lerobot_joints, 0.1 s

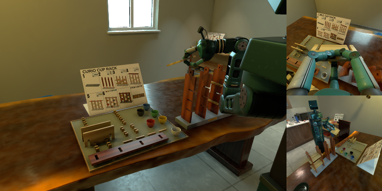R joints 26 57 122 94 -96 127, 539 21 405, 73 48 -48, 30 -86 -41, 2, tips 0 -6 147, 6 3 148, -13 8 151. Torso joints 528. Base. Camera -318 462 605, 89 -24 -39, -25 -97 2
{"j1.pos": 26.0, "j2.pos": 56.7, "j3.pos": 122.0, "j4.pos": 94.0, "j5.pos": -95.8, "j6.pos": 127.5, "grip.pos": 1, "thumb_x.pos": 0.0, "thumb_y.pos": -6.0, "thumb_z.pos": 147.5, "index_x.pos": 5.9, "index_y.pos": 3.4, "index_z.pos": 148.3, "middle_x.pos": -13.1, "middle_y.pos": 7.6, "middle_z.pos": 151.4, "t1.pos": 528.2, "forward.pos": 0.0, "left.pos": 0.0, "turn_left.pos": 0.0}

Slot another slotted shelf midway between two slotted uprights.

{"j1.pos": 35.1, "j2.pos": 54.8, "j3.pos": 122.1, "j4.pos": 101.2, "j5.pos": -93.5, "j6.pos": 121.4, "grip.pos": 17, "thumb_x.pos": 0.0, "thumb_y.pos": 12.9, "thumb_z.pos": 134.0, "index_x.pos": -20.9, "index_y.pos": -12.3, "index_z.pos": 122.8, "middle_x.pos": 22.0, "middle_y.pos": -12.5, "middle_z.pos": 121.5, "t1.pos": 528.2, "forward.pos": 0.2, "left.pos": 0.0, "turn_left.pos": 0.0}
